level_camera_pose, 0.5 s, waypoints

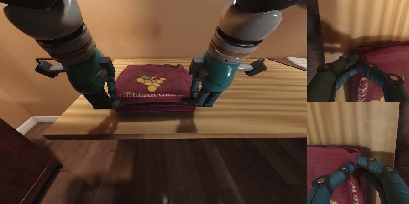R 117 172 237, 1 92 40, -1 40 -92, 0, tips 0 -12 146, 12 6 147, -12 5 148. L -112 168 226, 1 91 41, -1 -41 91, 0, tips 0 10 146, 12 -5 147, -12 -5 148. Base. Head 0 38. Camera 249, 0 62 79, 100 0 0
R529543309501592540499540408000t500500500i500500500m500500500 L472542306501591541499459591000t500500500i500500500m500500500 B500500500 E500500

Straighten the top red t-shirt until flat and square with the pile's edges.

R530545309501592540499540408000t500531482i500477487m500476486 L472544306t500472483i500522488m500523487
